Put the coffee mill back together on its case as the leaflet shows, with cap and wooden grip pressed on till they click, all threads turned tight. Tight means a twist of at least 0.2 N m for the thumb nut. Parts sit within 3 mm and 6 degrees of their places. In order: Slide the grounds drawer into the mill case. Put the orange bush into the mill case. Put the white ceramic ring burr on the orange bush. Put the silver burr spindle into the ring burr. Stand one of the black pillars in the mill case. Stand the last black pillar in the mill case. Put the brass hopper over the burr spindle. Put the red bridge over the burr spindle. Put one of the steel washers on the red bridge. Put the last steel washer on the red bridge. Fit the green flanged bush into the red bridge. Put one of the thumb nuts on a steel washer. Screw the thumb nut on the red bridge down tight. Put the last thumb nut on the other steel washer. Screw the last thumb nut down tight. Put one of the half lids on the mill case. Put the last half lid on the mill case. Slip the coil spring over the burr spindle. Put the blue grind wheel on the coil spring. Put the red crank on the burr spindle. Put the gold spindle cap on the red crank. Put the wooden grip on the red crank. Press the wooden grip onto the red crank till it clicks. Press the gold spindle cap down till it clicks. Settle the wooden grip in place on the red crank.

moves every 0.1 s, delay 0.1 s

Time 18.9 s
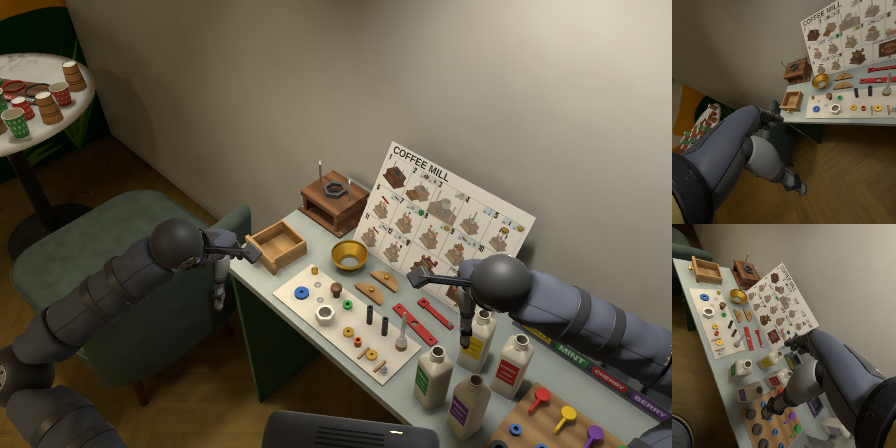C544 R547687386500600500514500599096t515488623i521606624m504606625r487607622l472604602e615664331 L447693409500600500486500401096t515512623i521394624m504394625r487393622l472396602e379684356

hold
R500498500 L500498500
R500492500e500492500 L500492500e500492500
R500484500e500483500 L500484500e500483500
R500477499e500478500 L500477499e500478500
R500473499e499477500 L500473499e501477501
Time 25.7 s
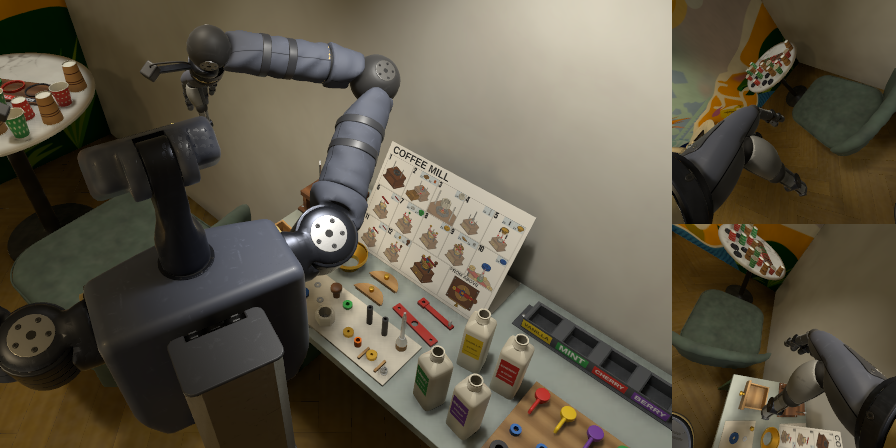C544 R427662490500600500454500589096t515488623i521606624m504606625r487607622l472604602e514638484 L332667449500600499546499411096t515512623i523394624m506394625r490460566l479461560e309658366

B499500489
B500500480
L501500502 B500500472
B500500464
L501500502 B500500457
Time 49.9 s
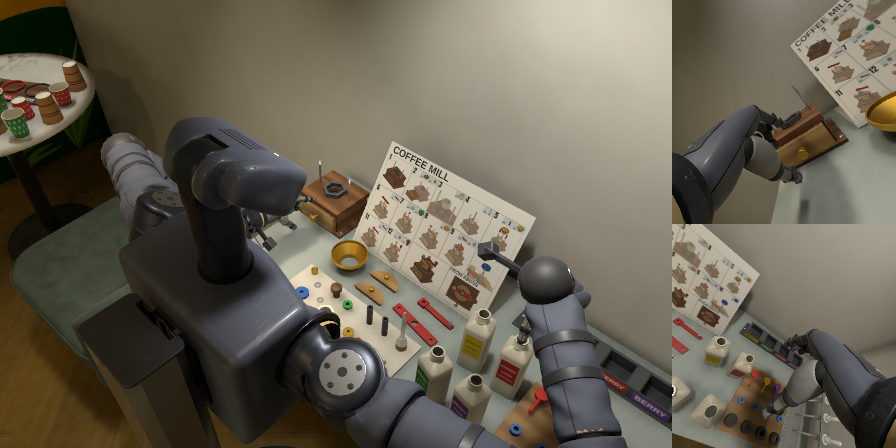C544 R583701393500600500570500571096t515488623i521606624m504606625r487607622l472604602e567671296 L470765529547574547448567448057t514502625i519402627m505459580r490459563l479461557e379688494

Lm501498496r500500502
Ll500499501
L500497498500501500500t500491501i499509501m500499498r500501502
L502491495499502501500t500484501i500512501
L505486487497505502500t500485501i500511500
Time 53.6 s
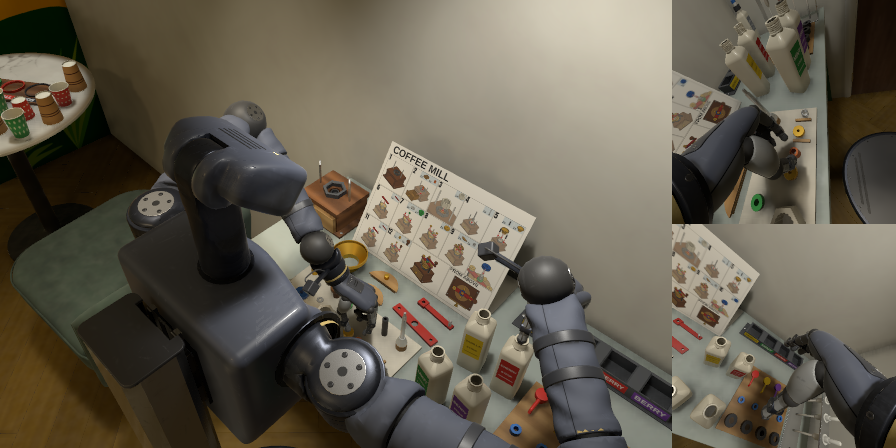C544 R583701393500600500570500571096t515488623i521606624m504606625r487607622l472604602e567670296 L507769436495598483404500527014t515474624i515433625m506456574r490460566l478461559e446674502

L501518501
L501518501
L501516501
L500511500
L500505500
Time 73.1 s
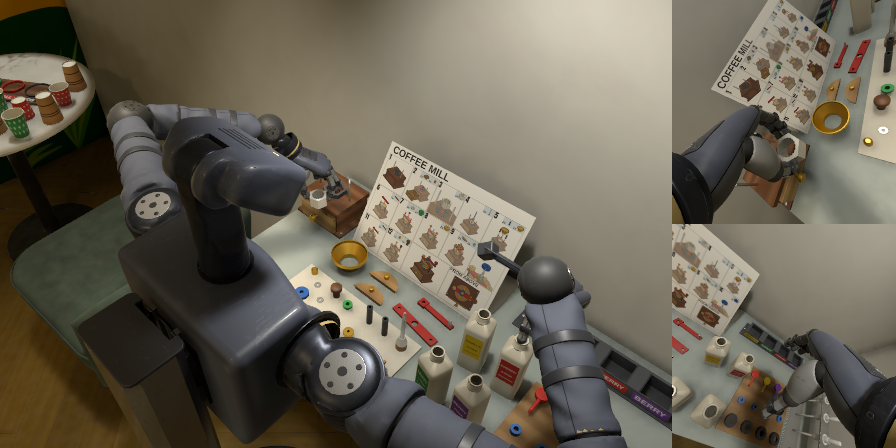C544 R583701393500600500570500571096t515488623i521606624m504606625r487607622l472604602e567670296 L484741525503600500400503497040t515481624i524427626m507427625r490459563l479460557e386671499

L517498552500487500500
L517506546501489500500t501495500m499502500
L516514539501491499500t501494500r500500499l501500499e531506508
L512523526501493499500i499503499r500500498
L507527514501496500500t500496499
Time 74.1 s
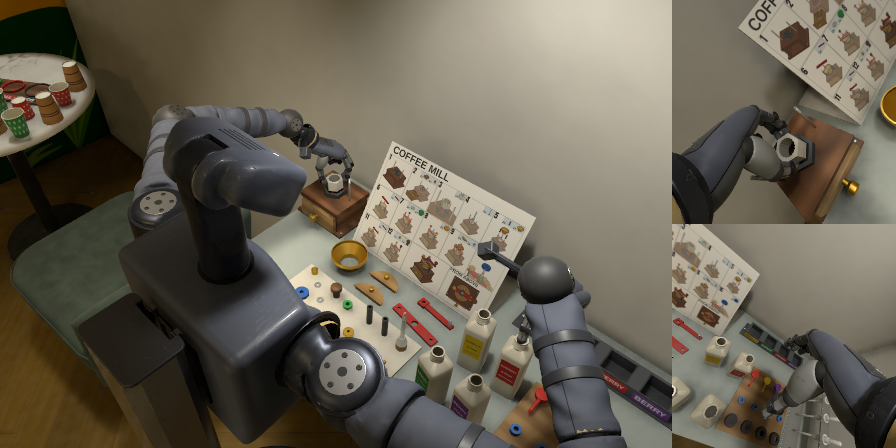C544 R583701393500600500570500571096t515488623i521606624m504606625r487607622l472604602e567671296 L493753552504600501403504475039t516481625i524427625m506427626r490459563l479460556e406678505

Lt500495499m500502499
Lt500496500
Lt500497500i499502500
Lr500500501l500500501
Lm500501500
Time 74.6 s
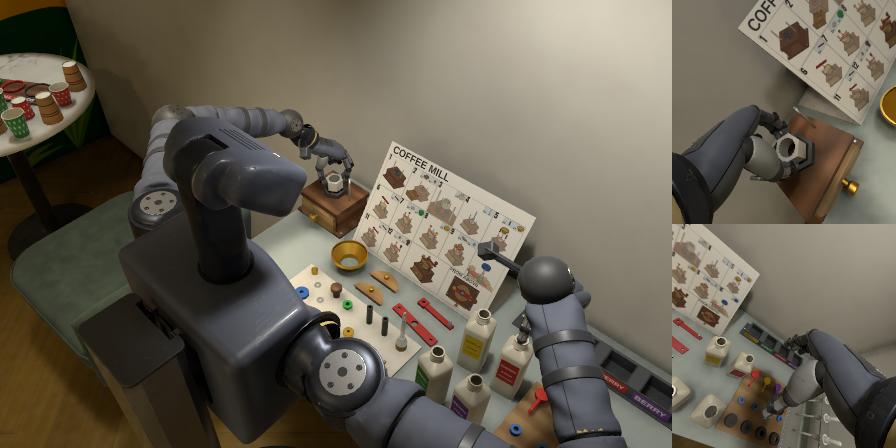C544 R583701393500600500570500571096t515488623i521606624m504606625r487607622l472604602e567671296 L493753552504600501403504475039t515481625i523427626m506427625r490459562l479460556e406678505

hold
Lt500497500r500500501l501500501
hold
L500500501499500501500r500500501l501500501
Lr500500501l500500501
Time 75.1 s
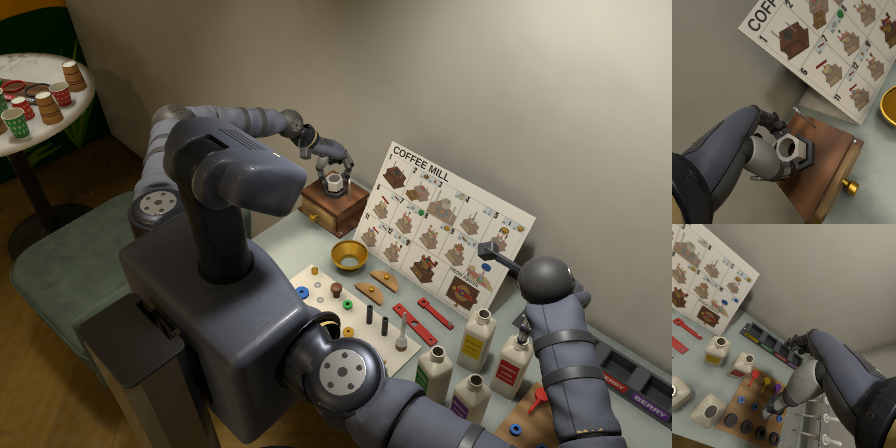C544 R583701393500600500570500571096t515488623i521606624m504606625r487607622l472604602e567671296 L493753552504600501403504475040t515481625i523427626m506427625r490459563l479460557e406678505

L501500501499500502500
L501501501498499502500i500501500r500500501
L501502501l500500501
L501503500499500501500
L500504500
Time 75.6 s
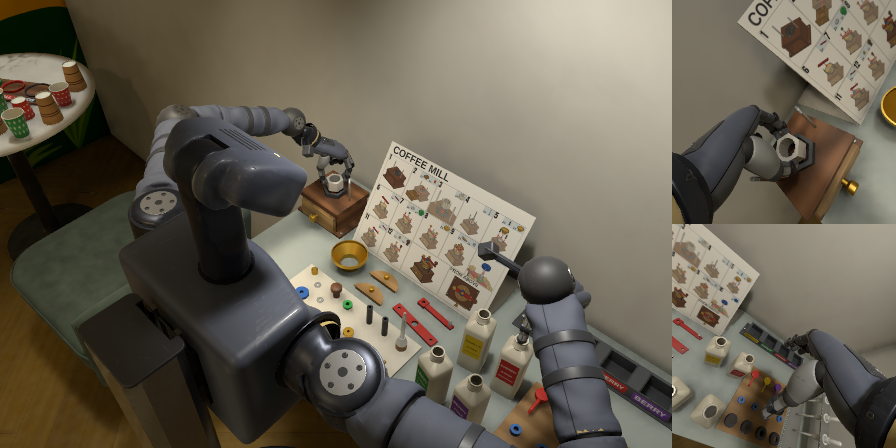C544 R583701393500600500570500571096t515488623i521606624m504606625r487607622l472604602e567671296 L493754552501600498403501474040t515481625i523427626m506427625r490459564l478460558e409678506

L500504500
L499503500
hold
L500502500
hold
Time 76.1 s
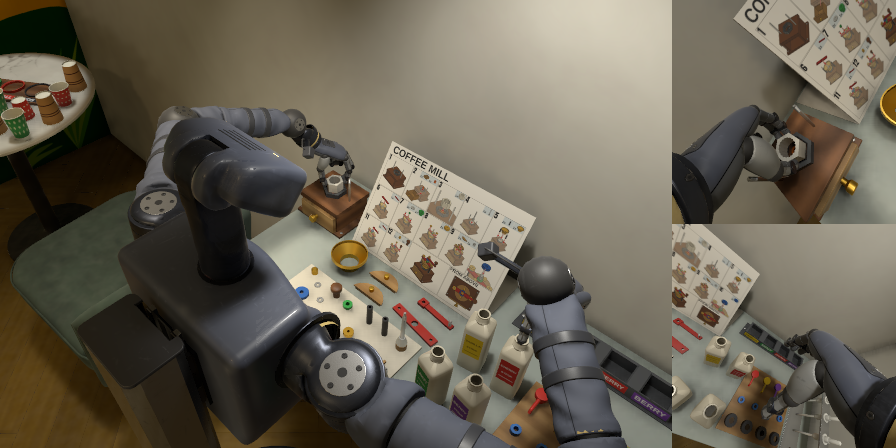C544 R583701393500600500570500571096t515488623i521606624m504606625r487607622l472604602e567671296 L493755552501600498403500475040t516481625i523427626m506427625r490459565l478460559e409679506

hold
hold
L500503500
L500504500
L500505501
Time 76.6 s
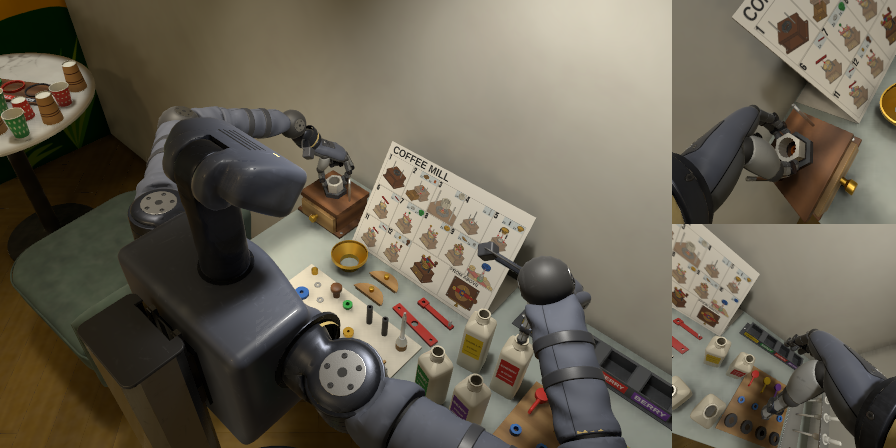C544 R583701393500600500570500571096t515488623i521606624m504606625r487607622l472604602e567671296 L493756552501600498403500475040t516482625i523427626m506427625r490459565l478460559e409679506

L501506501
L501505500
L501503500t499497499
hold
hold
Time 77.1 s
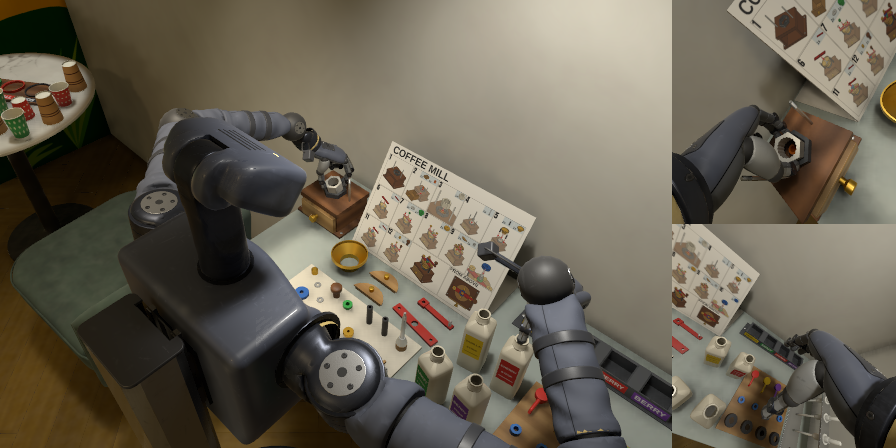C544 R583701393500600500570500571096t515488623i521606624m504606625r487607622l472604602e567671296 L493758552501600498403500475041t516483625i523427626m506427625r490459565l478460559e410680506

Lt499494499i500502499
Lt500491499m500502500r500500499l501500499
Lt500493500r500500498l500500498
L501501500t500498500i500500501m500501500r500500499l500500499
Lt500502500i500499501m500499500r500500501l500500501
Lt500503500i500497501m500497500
L500501501t500503500i500496500m500496500l500500501
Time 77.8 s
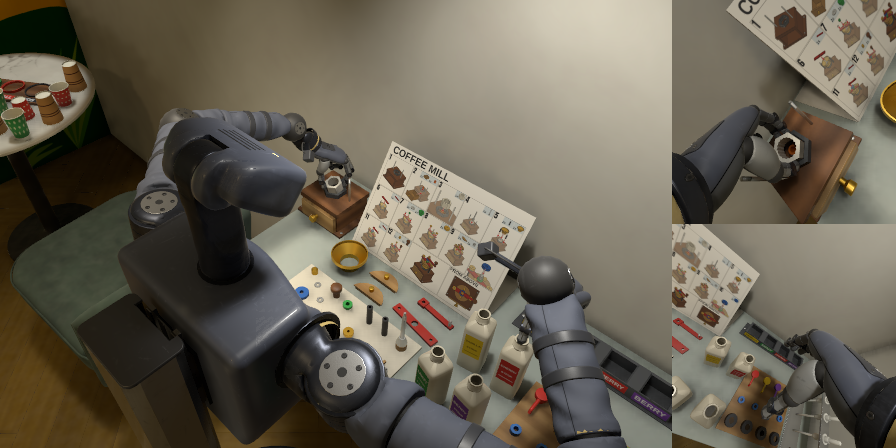C544 R583701393500600500570500571096t515488623i521606624m504606625r487607622l472604602e567671296 L493758552501600498403500475042t515484625i523427626m506427625r490459564l478461558e410680506

Lt500503500i500496500m500496500
hold
Lt500499500i500497500m500498500
Li500498499r500500501l501500501
Lm500499500
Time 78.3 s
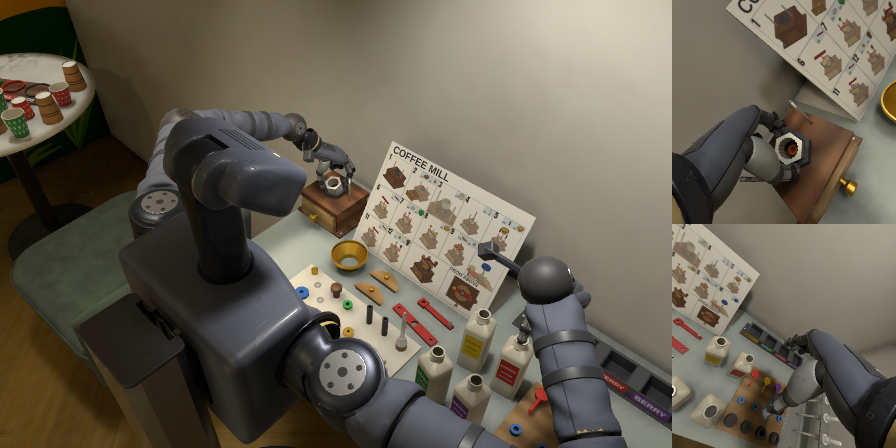C544 R583701393500600500570500571096t515488623i521606624m504606625r487607622l472604602e567671296 L493758552501600498403500475050t515487625i523422626m506422625r490459565l478461559e410681506

L500499500
L500496500
L500492500
L500486499
L500481499e496488500
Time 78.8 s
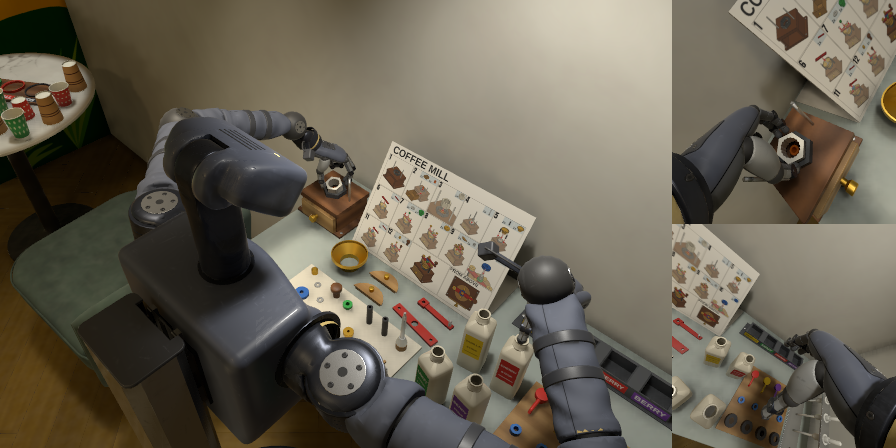C544 R583701393500600500570500571096t515488623i521606624m504606625r487607622l472604602e567671296 L493756552501600498403500475050t515486625i523421625m506421625r490459566l479461559e410680506

L499482500t500499500e498488501
L499487500
L500494500
hold
L500500500
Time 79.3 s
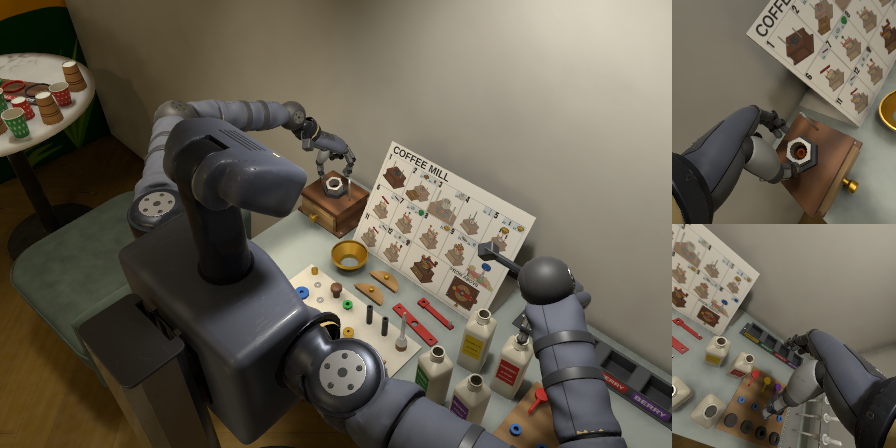C544 R583701393500600500570500571096t515488623i521606624m504606625r487607622l472604602e567671296 L493749552501600498403500475049t515486625i523421625m506421625r490459566l479461559e408675506

hold
hold
L500500500500495500500t500504500i500496500m500495500
L500500500500489500500
L500501499501483500500
L500501499501477501500
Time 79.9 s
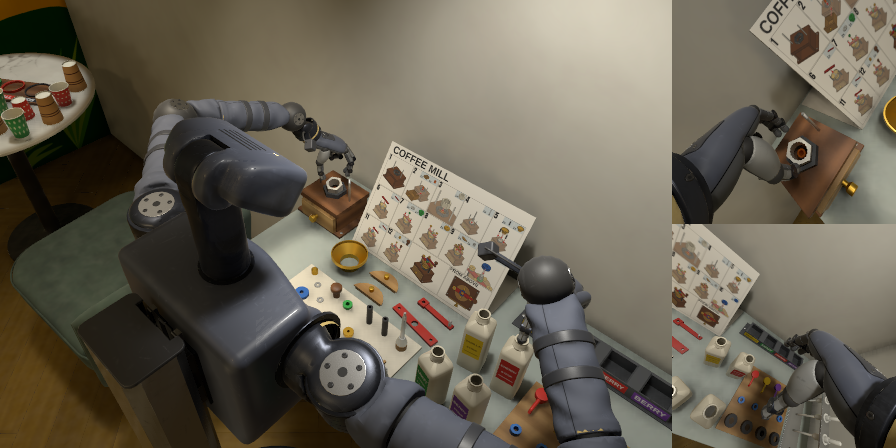C544 R583701393500600500570500571096t515488623i521606624m504606625r487607622l472604602e567671296 L493749552501600498406500467055t515488625i523418625m506418625r490459566l479461559e408674506

L500501498500475501500
L500501498500475500500e504489500
L500502499500475500500e500501500
L500502499500471500500e501510501
L499501500500467500500
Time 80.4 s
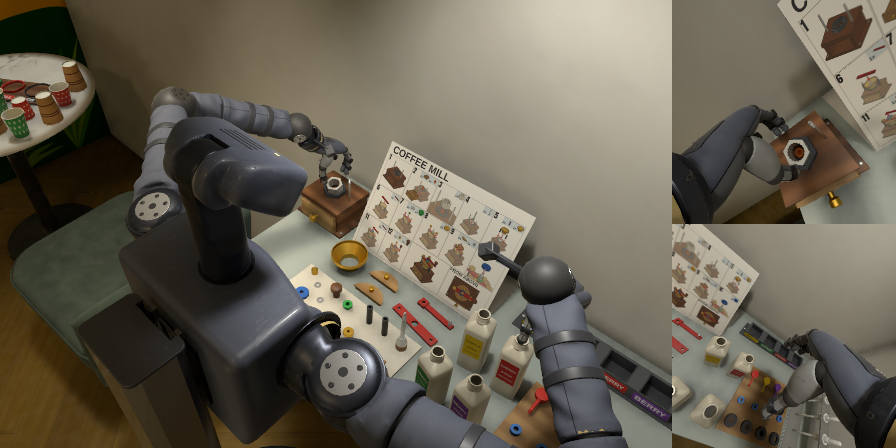C544 R584701393500600500570500571096t515488623i521606624m504606625r487607622l472604602e567670296 L493750551500600499428500430057t515489625i523417625m506417625r490459566l479461559e409667506

L500502500501468500500
L501505500501473501500
L501509500501482501500
L500512500500491500500
L499513500500496500500
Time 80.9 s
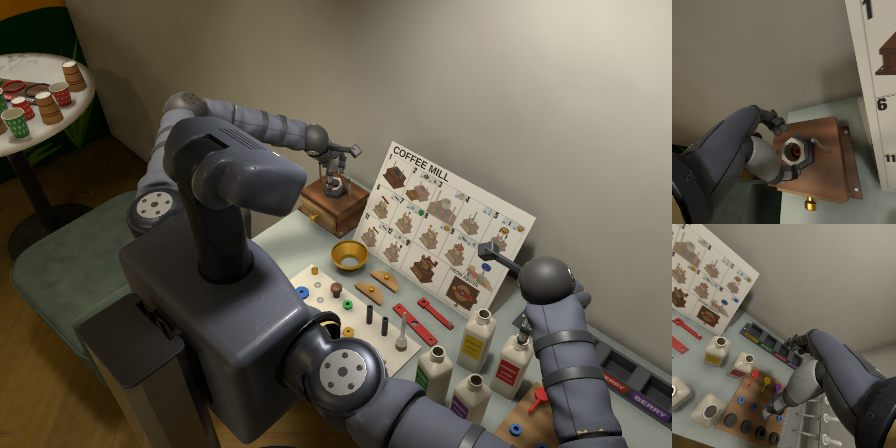C544 R584701393500600500570500571096t515488623i521606624m504606625r487607622l472604602e567670296 L493752551500600500470500405057t515489625i523417625m506417625r490459566l479461559e415671506

L500511500
L500508500
L500504500
hold
hold
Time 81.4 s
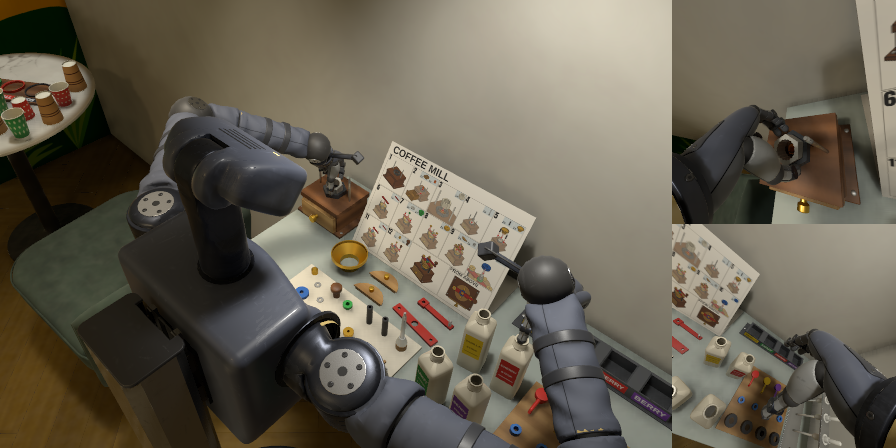C544 R583701393500600500570500571096t515488623i521606624m504606625r487607622l472604602e567670296 L493757551500600500474500404057t515489625i523417625m506417625r490459566l479461559e416674506

Lt500498500i500502500m500502500
Lt500494500i500505500m500510500
Lm500505500
Li500505500m500505500
Lt500496500i500505500m500503500
L500500500t500500499i500502500m500501500
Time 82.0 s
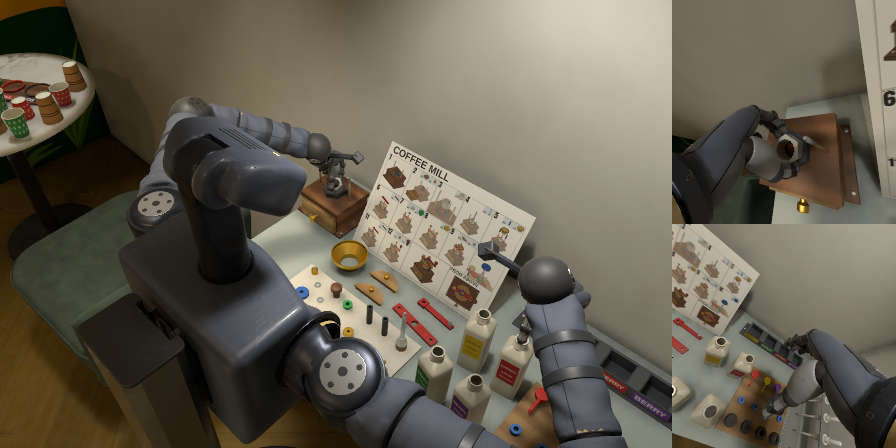C544 R583701393500600500570500571096t515488623i521606624m504606625r487607622l472604602e567670296 L493757551500600500474500404047t515485625i523422625m506423626r490459566l479461559e416674506

Lt500490498i500504499m500505498r500500499l500500499
Lt501477495i499509498m500510497r500500497l500500497
Lt502470493i499512498m500513496
Lt502476494i499509498m500510497r500500497
Li499511498m500512497r500500497l501499498
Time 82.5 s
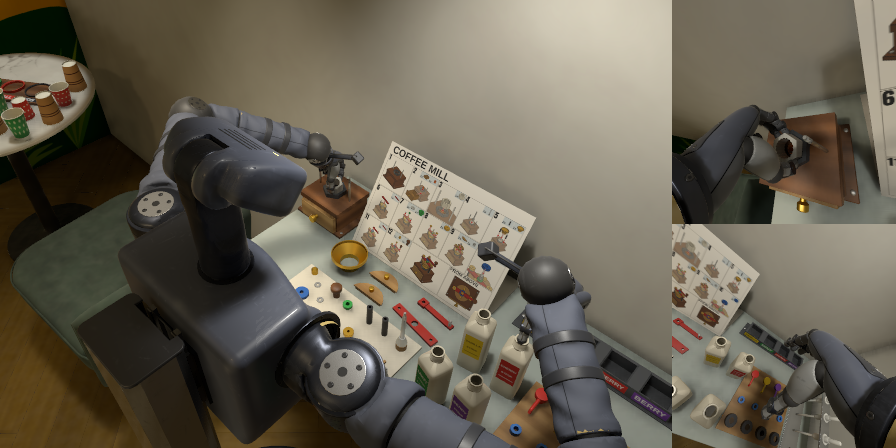C544 R583701393500600500570500571096t515488623i521606624m504606625r487607622l472604602e567670296 L493757551500600500474500404038t515480624i523427625m506427625r490459563l479461557e416674506

Lt502481496i500509499m500511498l501499498
Lt501484497i500508499m500509498r500500497l501499498
Lt501486497i500506499m500507498l500500498
Lt500490498i499504499m499505498r500499497l500500498
Lt500493499i500502500m499504499r500500498
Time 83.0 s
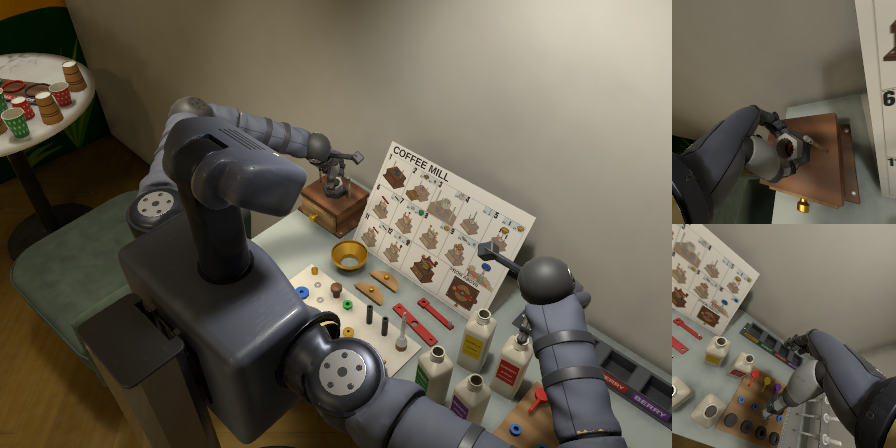C544 R583701393500600500570500571096t515488623i521606624m504606625r487607622l472604602e567670296 L493757551500600500474500404039t515481624i524427625m506427625r490459559l479460553e416674506

Lt500496500i500501500m500502500r500500499
Lt500499500i501500500m501500500r500500502l500500501
Lt500501500i500498500m501498500
Lt500502500i500497500m500497500r500500501
Lt500503500i500496500m500496500
Lt500504500i500495500m500495500r500500502l500500502
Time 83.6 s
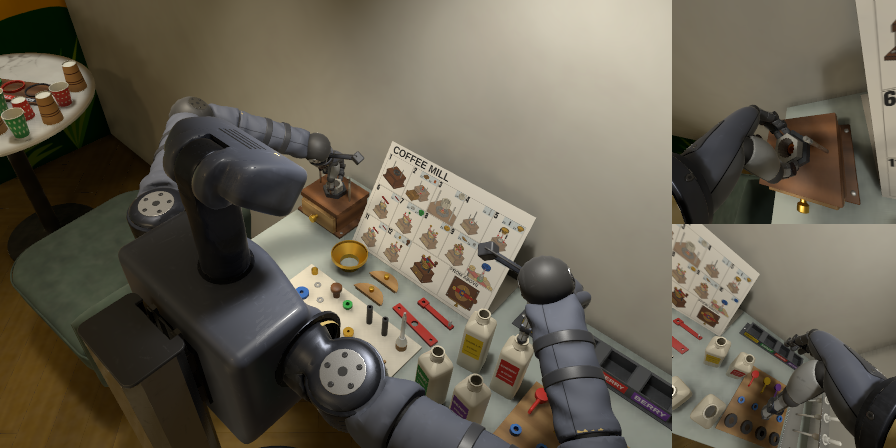C544 R583701393500600500570500571096t515488623i521606624m504606625r487607622l472604602e567670296 L493758551500600500474500404043t515483624i524425625m507425625r491459560l479460554e416674506

Lr500501504l500500503
Lr500501504
Lr499500504
Lr499500502l500500502
Lr500500502
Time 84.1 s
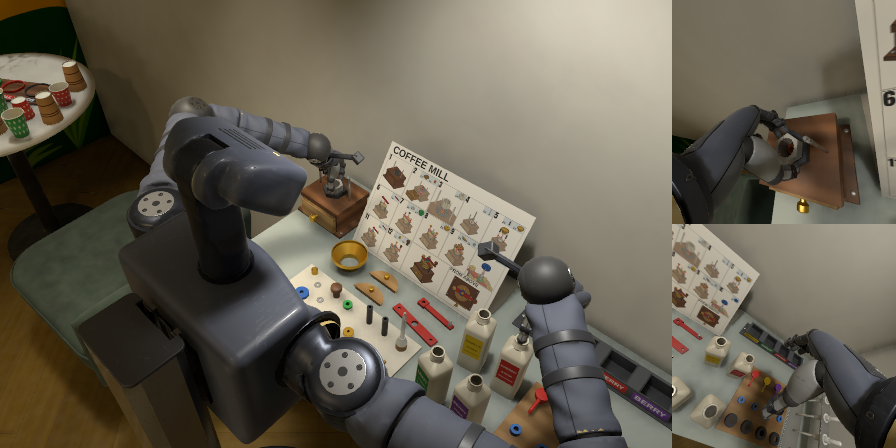C544 R583701393500600500570500571096t515488623i521606624m504606625r487607622l472604602e567670296 L493757551500600500474500404051t515487624i524420625m507420625r490460564l478460557e416674506

hold
L500500499501500499500r500500501l500501501
L500499499503500499500
L499498498506500498500
L498498496509500498500l501501501
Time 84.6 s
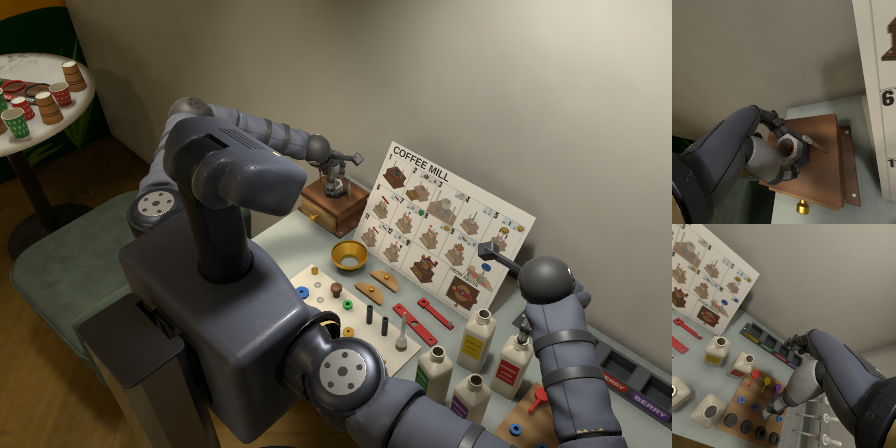C544 R583701393500600500570500571096t515488623i521606624m504606625r487607622l472604602e567670296 L493757551501600504474504404052t515487624i524420625m507420625r490460566l478460559e416674506

L498498496511500497500
L499498496511500497500
L499498497509500497500
L500498498506500498500
hold
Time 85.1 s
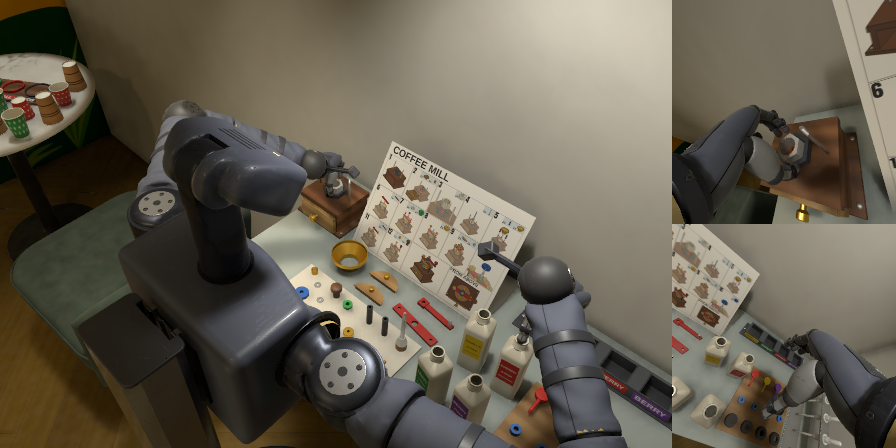C544 R583701393500600500570500571096t515488623i521606624m504606625r487607622l472604602e567670296 L493756550506598521474522406052t515487624i524420625m507420625r490460566l479461560e413676506

hold
L500499500
L500496500500501500500
L500493501498503501500
L500491501496506502500
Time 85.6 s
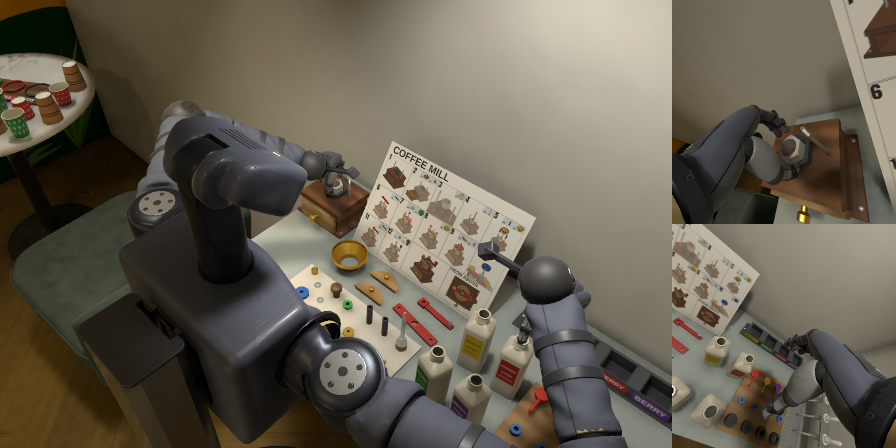C544 R583701393500600500570500571096t515488623i521606624m504606625r487607622l472604602e567670296 L493755550506597522473523406052t515487624i524420625m507420625r490460566l479461560e412676506

Re500500501 L500490503493511504500e493486499
L500490504491515505500e494485499
L501491504490517505500e496486499
L501493504490516504500e496492499
L501495504493512503500e499499500
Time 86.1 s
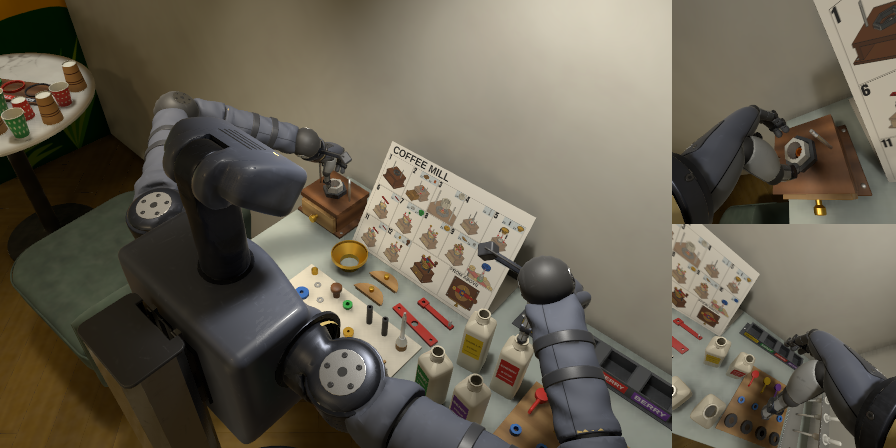C544 R583701393500600500570500571096t515488623i521606624m504606625r487607622l472604602e567670296 L493750551502600506451506413052t515487624i524420625m507420625r490460566l479461560e409670506

L501497502496508502500e499502500
L500498500498504501500
hold
hold
hold
Li500499500
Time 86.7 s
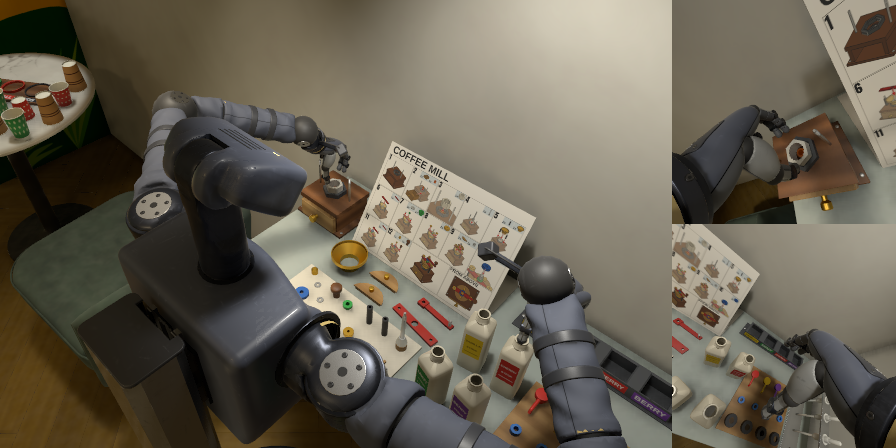C544 R583701393500600500570500571096t515488623i521606624m504606625r487607622l472604602e567670296 L493749552500600500442500418052t515487624i524420625m507420625r490460566l479461560e409670506

Lt500503501i499496501m499504498
Lt500510501i497487501m498521488
Lt500519500i495483500m499533469
L500500500t500521498i494483498m500529460
Li494486497m501515467
Lt500508498i496492498
Lm500502493
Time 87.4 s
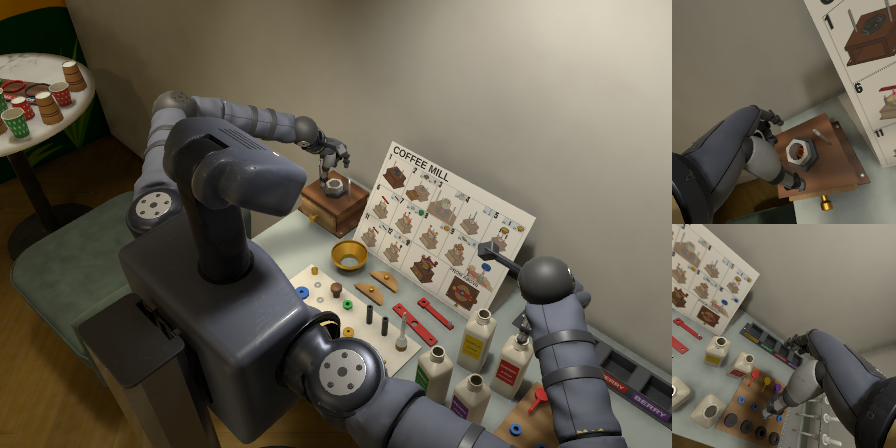C544 R583701393500600500570500571096t515488623i521606624m504606625r487607622l472604602e567670296 L493749552500600500442500418067t515509624i517398625m506456584r490460566l479461560e409670506

Lm500500495
hold
Lm500499497
hold
hold
hold
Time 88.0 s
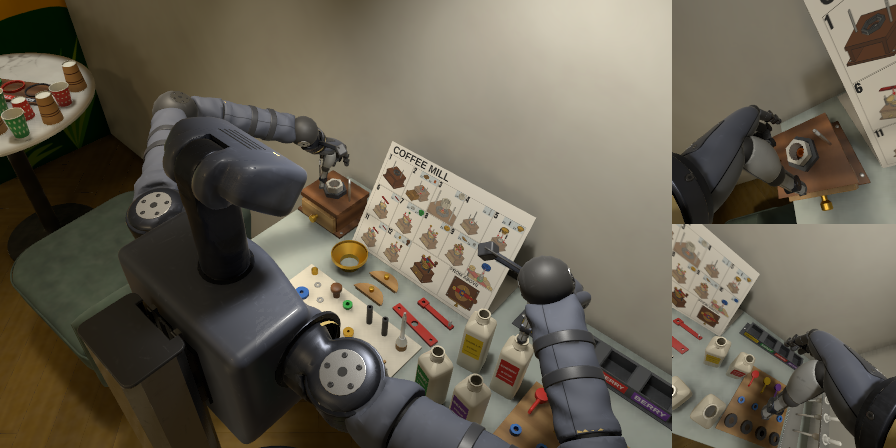C544 R583701393500600500570500571096t515488623i521606624m504606625r487607622l472604602e567670296 L493749552500600500442500418072t515512623i515394624m506456574r490460566l479461560e409670506

L500500500
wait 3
L500499499t500498501i500502501
L501493498500501500500t500485502i500515502
L502485495500503500500t500483502i500517502
L505479484500507500500i500513500
L508477472500511500500t500491499i500509499
L512480461500516500500t500491500i500510500
